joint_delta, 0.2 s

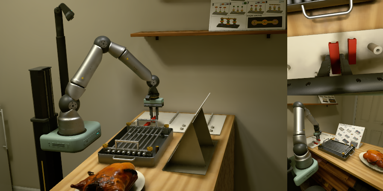R joints -50 30 -19 108 13 45 113, 446 275 66, 0 0 -100, -100 0 0, 21. Torso joints 497. Base. Camera 1052 -1712 690, -31 92 -23, 95 31 -4

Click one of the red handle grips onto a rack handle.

R523446502507469541424479
